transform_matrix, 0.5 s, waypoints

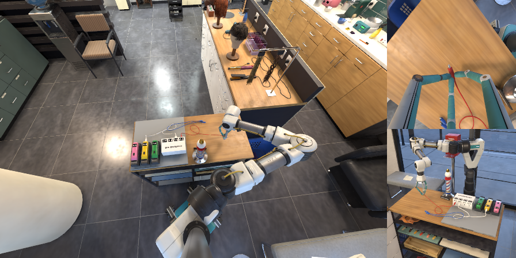R 259 -562 55, 0 0 -100, 32 95 0, 4, tips 0 -7 197, 13 7 199, -3 1 198. Base. Head -42 60. Camera 46 -56 1027, 37 -33 -87, -67 -74 0
matrix: -0.946 0.323 0.000 0.259 0.323 0.946 -0.003 -0.562 -0.001 -0.002 -1.000 0.055; gripper: 0.004; thumb: 0.000 -0.007 0.197; index: 0.013 0.007 0.199; middle: -0.003 0.001 0.198
base: 0.000 0.000 0.000
head: -0.734 1.048

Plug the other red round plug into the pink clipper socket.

matrix: -0.915 0.403 -0.005 0.314 0.403 0.915 -0.002 -0.528 0.003 -0.004 -1.000 0.067; gripper: 0.006; thumb: 0.000 0.002 0.194; index: -0.008 -0.006 0.189; middle: 0.017 -0.002 0.190
head: -0.733 1.048
